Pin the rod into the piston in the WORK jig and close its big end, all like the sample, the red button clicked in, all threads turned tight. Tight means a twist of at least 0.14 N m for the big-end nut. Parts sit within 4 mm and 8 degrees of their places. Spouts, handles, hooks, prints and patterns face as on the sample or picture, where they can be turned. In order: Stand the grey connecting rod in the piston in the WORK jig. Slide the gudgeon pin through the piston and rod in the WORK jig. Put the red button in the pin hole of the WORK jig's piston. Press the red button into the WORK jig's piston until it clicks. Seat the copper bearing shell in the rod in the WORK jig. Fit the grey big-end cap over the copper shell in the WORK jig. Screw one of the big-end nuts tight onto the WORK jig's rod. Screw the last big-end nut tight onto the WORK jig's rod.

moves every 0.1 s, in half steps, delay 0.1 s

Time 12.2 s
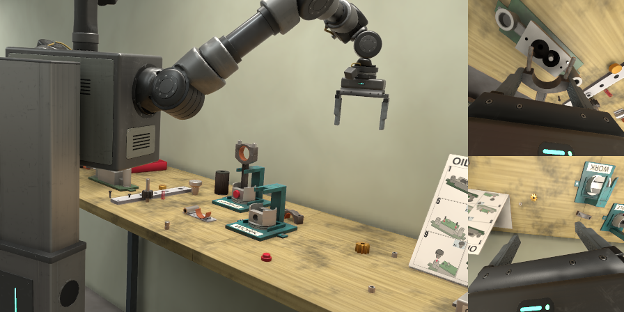C510 R581533603500600500408500539110e534453560 L378591715498600493596500473083e324500691

B462497584
B463497581
B464497578
B467497573
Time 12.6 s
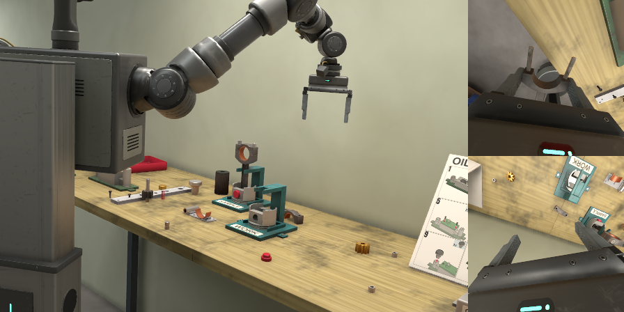C510 R561533630500600500401500515110e526453578 L338591691500600493600500497083e291500656

B469498567
B473498559
R504502499 B476498552
B480499544
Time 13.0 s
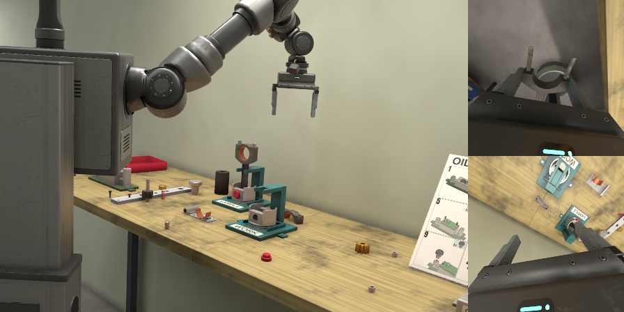C510 R542533648500600500400500497110e518453589 L311591666501600493599500516083e272500624

R504502499 L502498501 B484499535
B488499525
L504498501 B493499516
R504502499 L505498503
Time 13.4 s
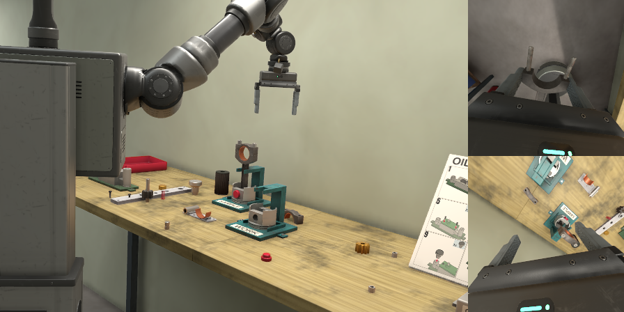C510 R532533655500600500401500487110e514453593 L300591652502600493597500525083e266500610

B498499496
B496499486
B492499475
R503498493 L503494495 B489500464
